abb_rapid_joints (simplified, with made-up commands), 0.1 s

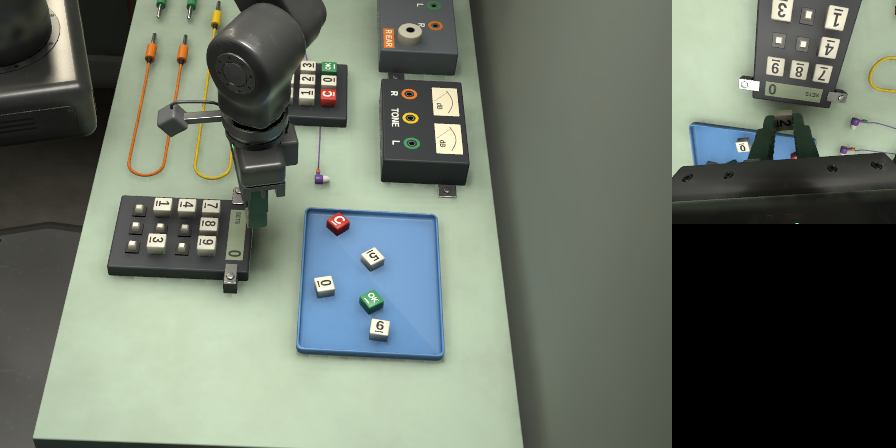R joints 44 45 99 0 37 -42, 330 -356 77, 0 1 -100, 4 100 1, 20. Torso joints 498. Camera 167 -1155 954, 21 64 -74, 97 -26 5
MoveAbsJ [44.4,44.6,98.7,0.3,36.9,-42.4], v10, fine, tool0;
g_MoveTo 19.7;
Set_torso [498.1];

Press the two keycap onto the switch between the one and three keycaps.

MoveAbsJ [45.8,43.1,102.3,0.4,34.7,-21.4], v150, fine, tool0;
g_MoveTo 0.0;
